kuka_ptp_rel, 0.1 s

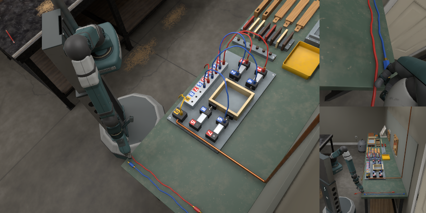R joints 91 46 116 -6 0, 70 -479 835, 0 22 -97, -1 -97 -22, 36, tips 15 12 112, 15 81 113, 6 44 75. Torso joints 694. Base. Camera 326 -1014 2100, -3 50 -87, 96 -22 -16

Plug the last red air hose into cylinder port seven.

PTP_REL {A1 0.44, A2 -1.36, A3 0.77, A4 0.58, A5 0.70}
GRIP(21.0)
SET_thumb({thumb_x 1.0, thumb_y 4.0, thumb_z 0.0})
SET_index({index_x 0.6, index_y -2.0, index_z -0.1})
